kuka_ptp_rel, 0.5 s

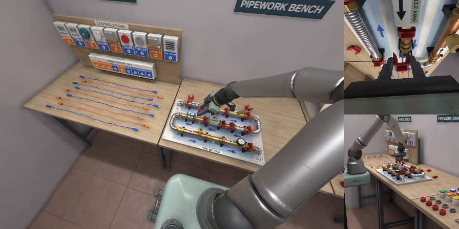R joints 38 37 52 118 4 33 -90, 488 137 121, 2 51 -86, -100 -3 -4, 39. Torso joints 525. Base. Camera 3 170 707, 57 16 -81, 27 -96 0

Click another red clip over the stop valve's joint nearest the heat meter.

PTP_REL {A1 3.48, A2 2.67, A3 2.23, A4 1.38, A5 2.60, A6 -0.51, A7 -1.92}
GRIP(0.0)
